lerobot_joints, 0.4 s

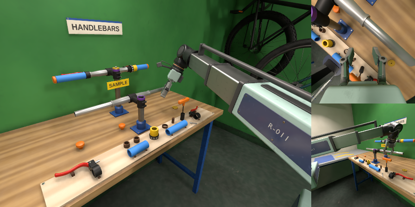R joints 28 98 135 136 27 -96 114, 743 -254 946, 24 38 -89, 68 -72 -12, 51. Torso joints 553. Base. Camera 212 314 1242, 65 -63 -42, -68 -73 3
{"j1.pos": 28.0, "j2.pos": 98.4, "j3.pos": 135.1, "j4.pos": 136.2, "j5.pos": 26.8, "j6.pos": -95.5, "j7.pos": 113.5, "grip.pos": 54, "t1.pos": 553.3, "forward.pos": 0.0, "left.pos": 0.0, "turn_left.pos": 0.0}

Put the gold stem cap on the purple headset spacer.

{"j1.pos": 30.5, "j2.pos": 94.7, "j3.pos": 155.7, "j4.pos": 156.8, "j5.pos": 13.9, "j6.pos": -88.4, "j7.pos": 127.3, "grip.pos": 54, "t1.pos": 553.3, "forward.pos": -0.1, "left.pos": 0.0, "turn_left.pos": 0.0}
